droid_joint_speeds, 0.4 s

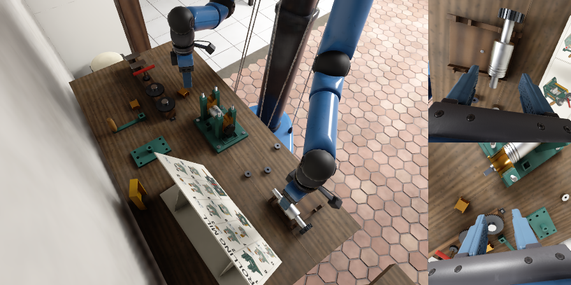R joints -14 3 114 1 -114 56, 439 -125 209, 6 2 -100, 67 74 6, 41. L joints 22 24 67 1 -91 -127, 550 399 112, 1 -1 -100, 97 -26 1, 66. Torso joints 833. Base. Camera 909 389 880, -41 -34 -85, -62 78 -1

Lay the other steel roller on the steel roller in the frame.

[0.52, -0.04, 0.01, 0.01, 0.00, -0.06, 0.56, 0.04, 0.08, -0.20, -0.03, 0.11, -0.13, 0.30, 0.000, 0.000, 0.000, 0.000]
